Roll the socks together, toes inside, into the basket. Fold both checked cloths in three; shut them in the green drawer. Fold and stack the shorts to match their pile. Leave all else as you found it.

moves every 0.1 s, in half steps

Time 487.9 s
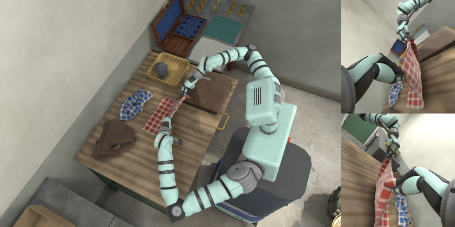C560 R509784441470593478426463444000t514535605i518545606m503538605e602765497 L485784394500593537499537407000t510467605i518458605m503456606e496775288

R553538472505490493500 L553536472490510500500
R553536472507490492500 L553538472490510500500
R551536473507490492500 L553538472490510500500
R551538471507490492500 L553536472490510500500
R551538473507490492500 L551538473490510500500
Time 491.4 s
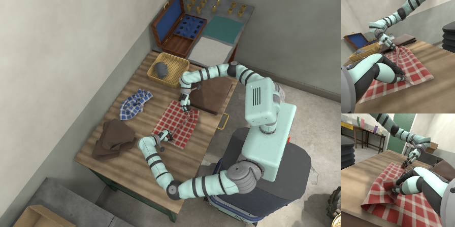C560 R512829440531586460444482419000t513538605i519546607m504531601e582787486 L486829394551586499468517407000t510467605i518458605m503456607e494791312

R493528506499498496500m501495497 L491526504499500496500
R498520502e488524480 L496520501500500498500
R502510500500500498500 L500510498
L502502498
hold
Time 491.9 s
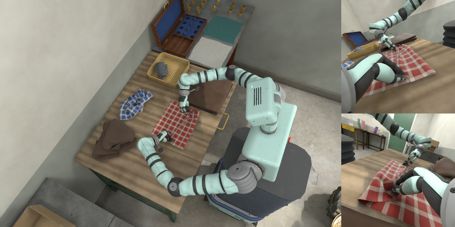C560 R511833440533585459444483419000t513538605i519546607m504530601e580791483 L485833395552585498468518407000t510467605i518458605m503456607e495793316

hold
R500498500
hold
hold
R504488497 L504492497
R505480497 L507484496
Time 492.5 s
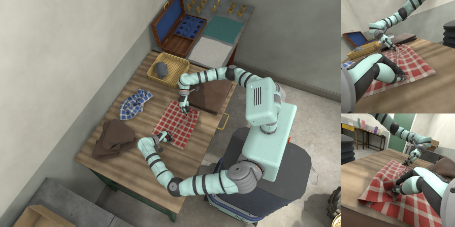C560 R511832440533585459444483419000t513538605i519546607m504530601e580790483 L485832395552585498468518407000t510467605i518458605m503456607e495793316

R509478496 L511478494
R513480495 L513478493
R513488495 L515486493
R511498494 L515496493
R509504494 L513502493
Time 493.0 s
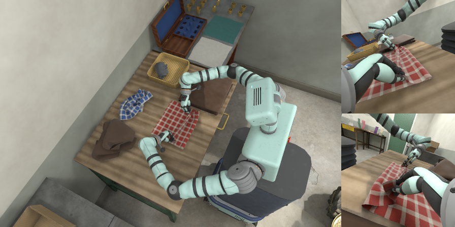C560 R514829439533585459444483419000t513538605i519546607m504530601e582789485 L488830393552586498468517407000t510467605i518458605m503456607e495792312

R509508496 L511506494
L507504494
hold
hold
hold
Rt504530482i497475487m500499498 Lt507467481i497521488m502513492
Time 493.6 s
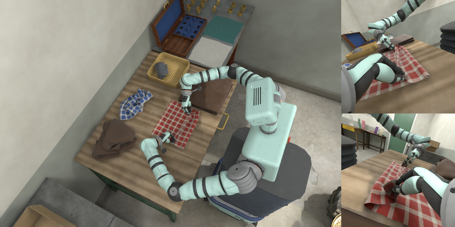C560 R514831438533585459444483419000t513538604i519546607m505530601e583790485 L489831393552586498468517407000t510467605i518458605m503456607e495793311

Rt502516491i498487494m499507502 Lt505479490i499510494m501505495
Rt500495499i499504499m499521505 Lt503501498i500493500m501491499
Rt500483500i499512499m499527505 Lt502514500i500484501m501486500
Rt500478501i499514499m499522505 Lt502516500i498482500m501486499
Rt500479501i499511498m500516501
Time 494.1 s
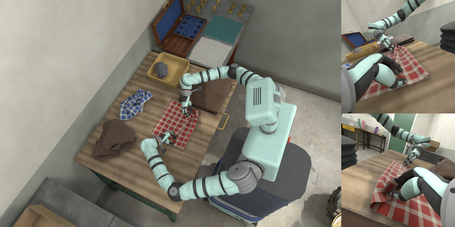C560 R515831439533585459444483419022t513523604i517559606m503555605e583790485 L489831393552586498468517407024t512479604i518442606m504442605e495793311

Rt500491500i500504499m500507500 Lt501505500i499495499m500496499
Rt500498500i500499500 Lt500501500m500499500
Rt500502500m500501500
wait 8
R502498498
L502498498
hold
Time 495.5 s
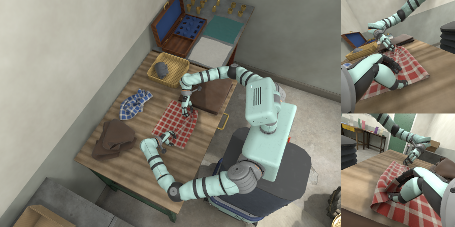C560 R514831438533585459444483419028t513519604i517560605m503560605e583790485 L489831392552586498468517407029t512482604i517440605m504440605e495793311

hold
R496490503503502505500 L496490503501498504500
R489482506508504509500 L489482506502496510500
R484476512512506510500 L483476508501494516500
R481474514515508513500 L479474508502492520500
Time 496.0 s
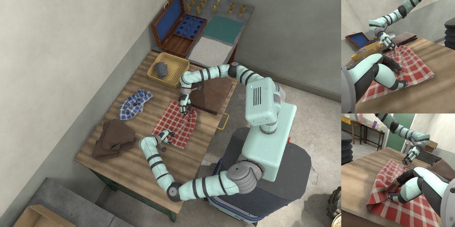C560 R511828441526590464442485420028t513519604i517560605m503560605e583788486 L485828394544590501470515406029t512482604i517440605m504440605e495791310

R477474517517510513500 L476474511500490520500
R475476519517514511500 L474476514500488520500
R475478519516516509500 L475478516498484519500
R475478519516518507500 L475478516495480517500
R476480521516520507500 L475478516495478517500
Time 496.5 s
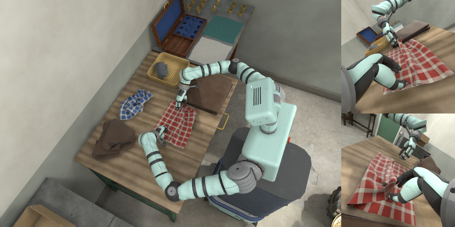C560 R504823446515596475433491426028t513519604i517560605m503560605e583782488 L478823398529596503480509402029t512482604i517440605m504440605e493786310

R478480521516522507500 L477482517495480517500
R478480521518520506500 L477482517495480517500
R478484521518520506500 L477482517495480517500
R478486521516520507500 L477484519495480517500
R480488523515520505500 L479488519497480515500
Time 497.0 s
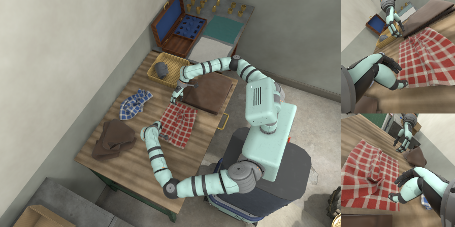C560 R496819453504599489419497441028t513519604i517560605m503560605e583777489 L469819404511599502501502400029t512482604i517440605m504440605e491780312

R482490522515520505500e492478502 L481490518497480515500
R484490520513518505500 L483492516495482515500
R487492515511514504500 L486492513497486513500
R492496510509510504500 L492496510498490509500
R497496505
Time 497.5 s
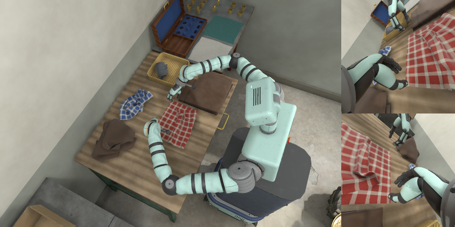C560 R492818458500600499412500453028t513519604i517560605m503560605e582773490 L465818408500600500514500401029t512482604i517440605m504440605e490778315

R500496500
hold
L502496500
Rt500497500i500502500m500503500 Lt500503500i500497500m500497500
R504498497498496500500t500494500i500506500m500506500 L505498495502502502500t500506500i500494500m500495500
R505498497496492503500 L510498490506506501500t500505500
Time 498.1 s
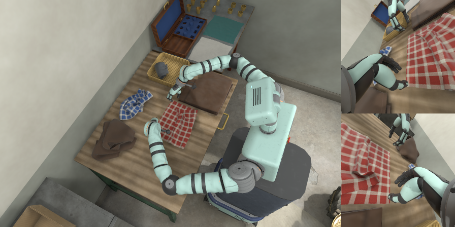C560 R492818458500600499413499452033t513517604i517562605m503563605e582773490 L465818407500600500514500401034t512484604i517437605m504437605e490778315

R507500494495488507500 L513500485508512498500
R509502492491484508500 L514502481510514498500
R508500490489480508500 L516500480512516498500
R508502490488480511500 L520502479514518497500
R511502492488478511500 L520502477514518497500
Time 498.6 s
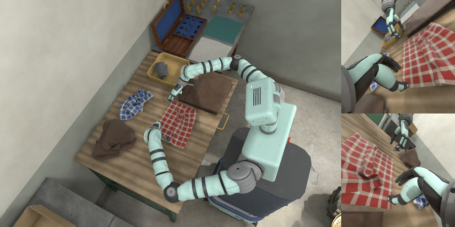C560 R493819456493599490422488439040t513513604i517566605m503566605e585778490 L469819403502599511500511401040t512487604i517434605m504435605e492782307

R511502492489478508500 L520502477512518498500
R508502490490480510500 L518502478512518498500
R508502490488480511500 L518502478514518497500
R509502492488478509500 L520502477514518497500
R509502492488478509500 L520504477514518497500
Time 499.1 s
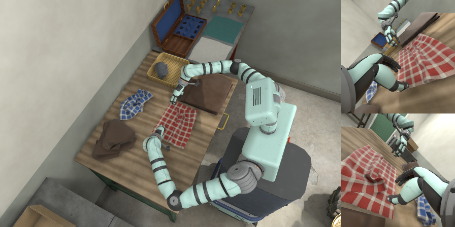C560 R495820454487596477438474426040t513513604i517566605m503566605e586785488 L474820397507597522483523404040t512487604i517434605m504435605e495788300

R508502490490478510500 L518504480512518498500
R510502490490478510500 L518502480512518498500
R509502492488480511500 L518502480514518497500
R509502492488480509500 L520504477514520497500
R509502492489480508500 L518504480512518498500
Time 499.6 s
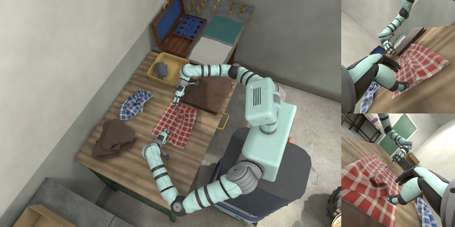C560 R497821451484592464457460419040t513513604i517566605m503566605e584791485 L479821392514593533467536412040t512487604i517434605m504435605e499794295

R509502492491480508500 L517502482510516498500
R507500492493484508500 L513500485508512498500
R505500493495490505500 L510500490506508499500
R504498497496494503500 L507498494504506499500
hold
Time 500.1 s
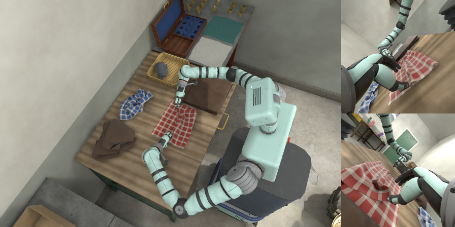C560 R498822449484588456470453417040t513513604i517566605m503566605e582794482 L482822389518591538459542419040t512487604i517434605m504435605e501797294

hold
R502498498502506498500t500503500i500498500m500498500 L502498502498494498500t500502500i500498500m500498500
R501498496504510497500t500504500m500499500 L504498501496488499500
R501496496505514495500t501514498i500491499m500496499 L505496503494484501500
R501496496505518495500t500501500i500499500m500499500 L505496505494480499500e498486488
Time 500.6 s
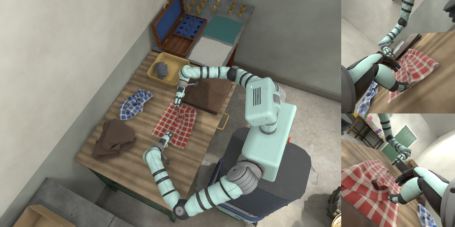C560 R498822449483590459464456418032t513518604i517563605m503564605e583793484 L482822389516592537466540415043t512488604i517432605m504433605e501796292

R499496496505520495500t500511498i500492498m500495499 L505496505494478499500
R499496496505522493500t499495501i500501500m500499501 L505496505492476500500
R499496494507522492500 L505498505492474500500
R499496494507522492500 L503498505492474500500
R499496496507524494500 L503496505492474500500
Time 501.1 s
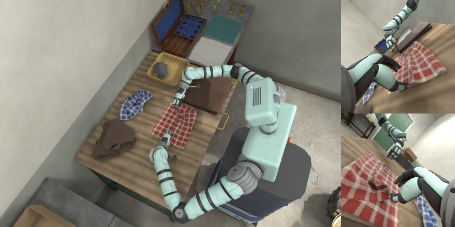C560 R497822448482593468444463425031t512518604i517561605m503562605e588792487 L483822391509594532487533407043t512488604i517432605m504433605e501791288

R499496496507524494500 L505496505492474500500
R501496494505522493500 L505496505492474500500
R499496496505522493500 L505496505492474500500
R499496496507522492500 L505498505492474500500
R499498496507522492500 L505498505492474500500
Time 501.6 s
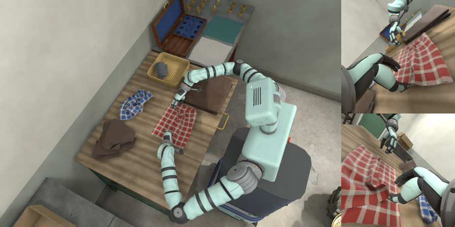C560 R496822447482596478427472438032t512517604i517561605m503562606e590787490 L483823392502597526512525404043t512488604i517432605m504433605e499787287

R499496494507522494500 L505496505492474500500
R499496496507522494500 L505498503492474500500
R499496496507522492500 L503498504492474500500
R499496494507522492500 L503498505492474500500
R499496496507522492500 L503498505492474500500
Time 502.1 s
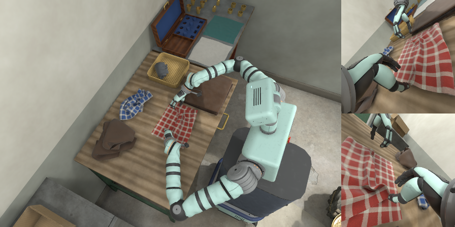C560 R495822447485598486415480452032t512517604i517561605m503562606e589781491 L484823393498598519533518407043t512488604i517432605m504433605e498787291

R500498498507524492500 L505498503492474500500
R499496496507524494500 L505498503492474500500
R501498496507522492500 L503498504492474500500
R499498496507522492500 L503498504492476500500
R499498496505520493500 L503498504492476500500
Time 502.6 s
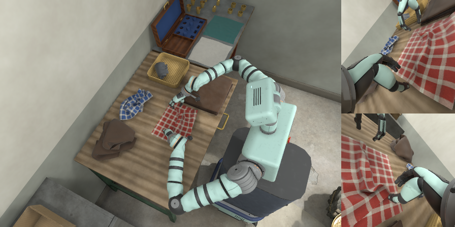C560 R495822446490599496404490473032t512517604i517561605m503562606e586779490 L484823394495599509557510419043t512488604i517432605m504433605e496789297

R499498496503518493500 L505500503493474497500
R500502498503514493500 L504506501495474495500
R502506498503512493500 L502510502495474495500
R501508496501514494500 L502512502495474497500
R500510498501512496500 L502512502495476497500
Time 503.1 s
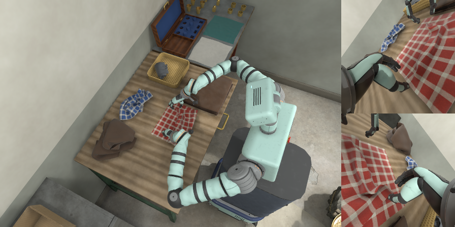C560 R494824446496600499401496486032t512517604i517561605m503562606e582778488 L484826395497600503575504433043t512488604i517432605m504433605e495791304

R500508498501510496500 L502512502497478496500
R502506498501510496500 L502510502497482496500
R502504498501506496500 L502508502498486498500
L502502500
R502498500500502500500
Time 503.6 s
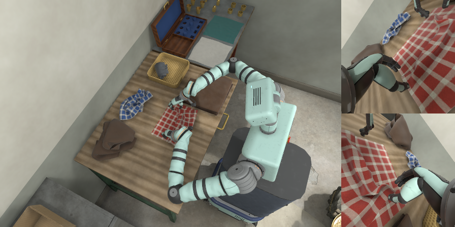C560 R494826446500600500400500494032t512517604i517561605m503562606e580779487 L484829395499600500585501447043t512488604i517432605m504433605e495793309

L502496500500500500500
hold
R502502500 L502500500
R502524500 L502518498
R502544500 L502532498
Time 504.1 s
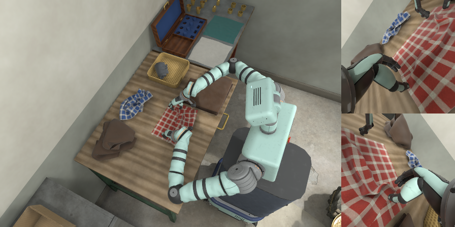C560 R494829446500600500400500495032t512517604i517561605m503562606e580780487 L484831395499600500585500447043t512488604i517432605m504433605e496794309

R502530498 L502524500
R502508498
hold
hold
Rt500503500i500498500m500497500 Lt500497500i500503500m500502500
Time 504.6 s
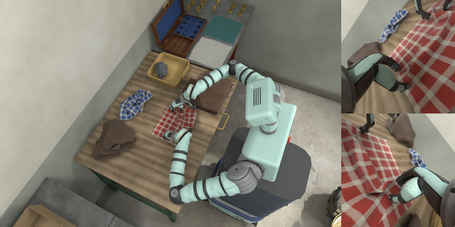C560 R494834446500600500400500495032t512517604i517561605m503562606e581783486 L484834395499600500585500447043t512488604i517432605m504433605e497796308

Rt500505500i500496500m500494500 Lt500494500i500505500m500505500
Rt500505500
Rt500505500i500496500m500494500 Lt500496500i500505500m500505500
Rt500504500i500496500m500494500 Lt500496500i500504500m500504500
Rt500504500i500496500m500494500 Li500504500m500504500
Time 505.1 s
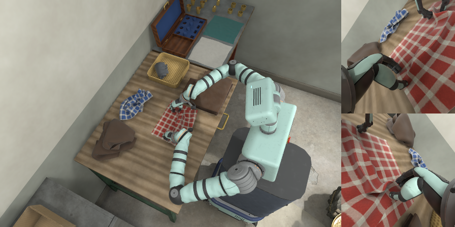C560 R494834446500600500400500495017t513524604i517555605m503553606e581783486 L484834395500600500585500447029t512482604i517439605m504440605e497796308

Rt500504500i500496500m500494499 Lt500496500i500504500m500504500
Rt500504500i500496500m500494499 Lt500496500i500504500m500504500
Rt500504500i500496500m500495500 Lt500496500i500504500m500504500
Rt500504500i500496500m500495500 Lt500496500i500504500m500504500
Rt500505500i500496500m500495500 Lt500496500i500504500m500504500
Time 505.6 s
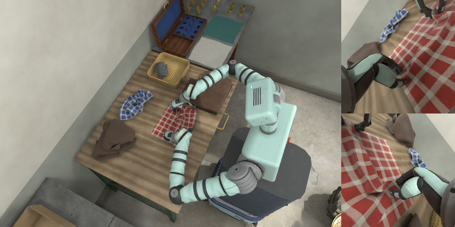C560 R494834446500600500400500495005t513530605i517549605m503545605e581783486 L484834395500600500585500447018t513476604i517445605m504446605e497796308

Rt500505500i500495500m500495500 Lt500496500i500504500m500504500
Rt500505500i500495500m500495500 Lt500496500i501504500m500504500
Rt500505500i500495500m500495500 Lt500496500i501504500m500505500
Rt500507499i500494499 Lt500496500i500504500m500505500
Rt500503499i500493498 Lt500495500i500504500m500505500
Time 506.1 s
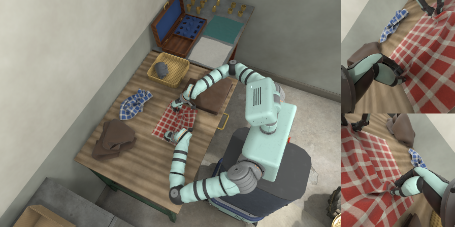C560 R494833446500600500400500495000t513531606i518545606m503541607e581783486 L484834395500600500585500447006t513471605i518451605m504452605e497796308

Ri500493498 Lt500495500i500504500m500505500
Rt501517494i499490496m501493496 Lt500495500i500505500m500505500
Rt503530487i498484492m502490494 Lt500494500i500505500m500506500
Rt505539479i497478487m502486491 Lt500492499i500506499m500507499
Rm503487492 Lt500497499i500507499m500507499
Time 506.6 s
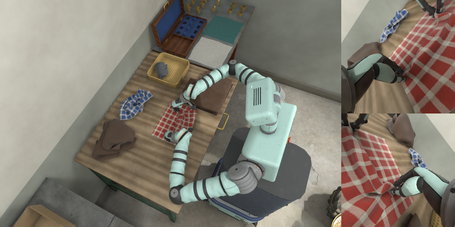C560 R494833446500600500400500495000t512533605i518542605m502540606e581783486 L484834396499600500585501447002t513469606i519454606m504456607e497795308

Ri497479489 Lm500504498
Ri497480489 Lt501481494i498511496m500508496
Lt503468486i497517492m501511493
Lt504460479i497523487m501514491
hold
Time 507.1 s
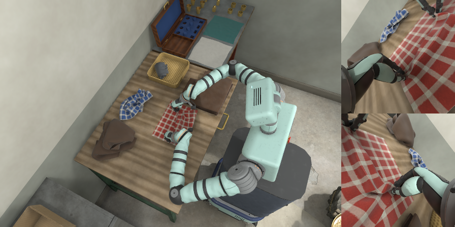C560 R494833446500600500400500495000t511533605i518541605m503540606e580783486 L484834395500600500585500447000t513467606i518455606m503460605e497796308

Lm502511493
Lm501511493
hold
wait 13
R517480503500508500500 L507484496
R531464504500514500500 L513472493
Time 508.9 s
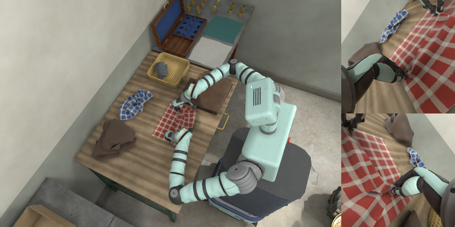C560 R496831446500600500400500499000t511534605i518541605m503540606e581782487 L485832395500600500585500447000t514467606i518455606m504460605e496795308

R535458503500516500500 L515466493
R533460503500516500500 L513466495
R521474502500510500500 L507478496
hold
hold
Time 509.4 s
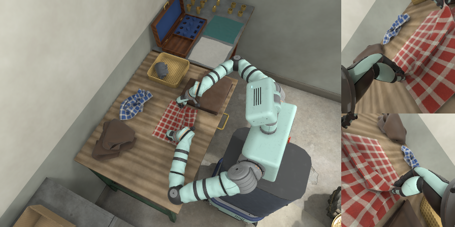C560 R502825447500600500400500508000t511535605i518541605m503540606e585778490 L487827394499600500585501447000t514467606i518455606m504460605e495792308

hold
hold
R512490499502504500500 L505490497
R522484497502506500500 L507484496500502500500
R532480495500508500500 L511482494500504500500
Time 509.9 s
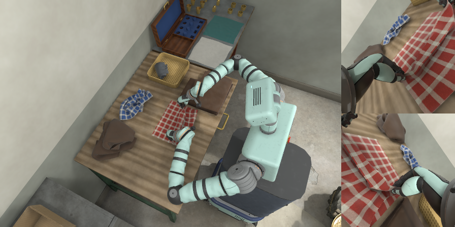C560 R505823447500600500401500511000t511535605i518541605m503540606e586777491 L488826394500600500584500447000t514467606i518455606m504460605e495792308

R538476496500510500500 L515478493500504500500
R544476495500512500500 L518476490500504500500
R547476492500512500500 L522476489500504498500
R547478490500512500500 L524478487500504500500
R547480488500512498500 L526480486500506500500
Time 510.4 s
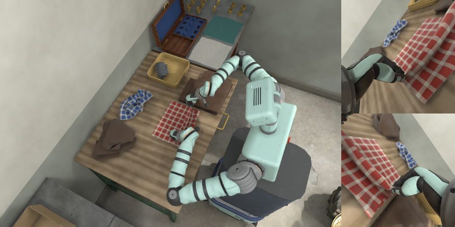C560 R517817445499600500403499523000t511535605i518541605m503540606e591773494 L493820391499600501582501443000t514467606i518455606m504460605e494789306

R548482486500510498500 L530480486500506500500
R548484484500508498500 L531482483498506500500
R546486484502508500500 L533484481498506498500
R544488485502508500500 L533486481500506498500
R536490486500508498500 L528488486500506500500
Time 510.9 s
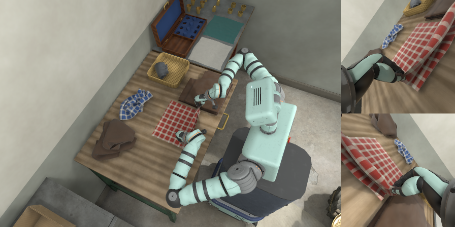C560 R529814441499600500405499531000t512535605i518541605m503540606e594769495 L502816387500600500579500438000t514467606i518455606m504460605e494786303

R525492491 L520492490
R513496495 L511496492
hold
hold
hold
L502496500
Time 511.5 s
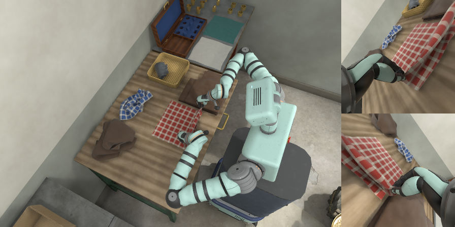C560 R531814440500600500405500532000t512535605i518541605m503540606e595768495 L504816386500600500578500438000t514467606i518455606m504460605e493785303

R504496497
R505496497500494498500 L502498498500502500500
R509498494499488496500 L502498498
R511500494499482496500 L504498497500502500500
R515500493501478494500 L504496497500504500500
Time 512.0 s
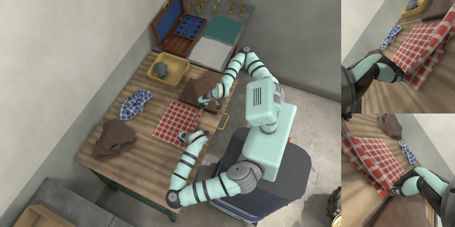C560 R533814439503600500403503522000t512535605i518541605m503540606e597767496 L504816386500600500577500436000t514467606i518455606m504460605e494785302

R517500492500476492500 L504496497
R516500490498476492500 L504498497498504500500
R514500491499476494500 L504498497
R513498493499478494500t506533481 L504496497500502500500
R511498494499484494500 L504496497500502500500
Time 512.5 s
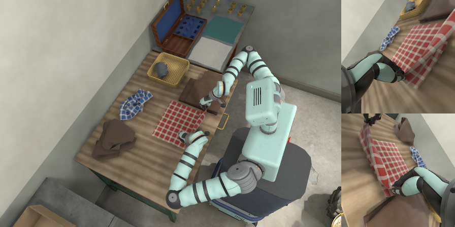C560 R537814437509600500400509502000t512535605i518541605m503540606e600767497 L505815385500600500575500434000t514467606i518455606m504460605e494785302

R507498496499490496500
R504498499500494498500
hold
hold
hold
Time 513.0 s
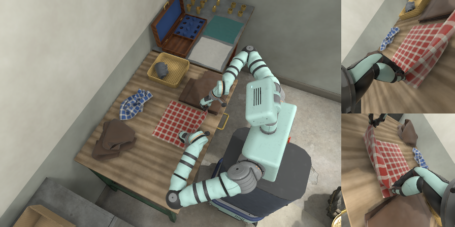C560 R538814436511599500401511498000t512536605i518541605m503540606e601767497 L505815385500600500575500434000t514467606i518455606m504460605e494785302

hold
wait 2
R493498506502502502500 L496498499501500504500
R482500510502508502500 L492500502503498505500
R470502514500512500500 L487502505505496505500
R465504518500514502500 L483506508506494507500
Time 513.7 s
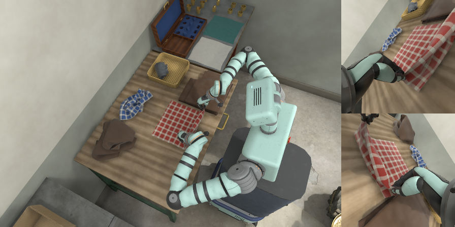C560 R534815438510599499401510504000t512536605i518541605m503540606e599767497 L503816386498600502576503435000t514467606i518455606m504460605e494786302

R461506518500516502500 L481508508506492509500
R461510518500518502500 L480510510508492511500
R463512518500520502500 L480512510509494512500
R465514518500518500500 L481514508511494514500
R468520515499516496500 L483518508514492518500
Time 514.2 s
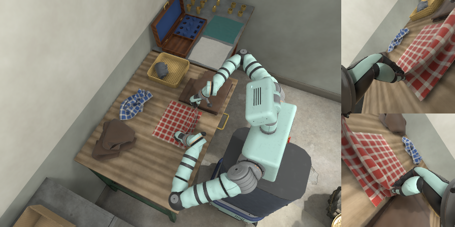C560 R522819444510599497403511522000t512536605i518541605m503540606e593770495 L496820389486598511579518442000t514467606i518455606m504461605e496792301

R470526512499516494500 L483522508515492521500
R474528512499516494500 L485524507515492523500
R480528510499514494500 L487526507515494521500
R485524507499510496500 L491522506512496516500
R491518504499508496500 L495514503509498512500
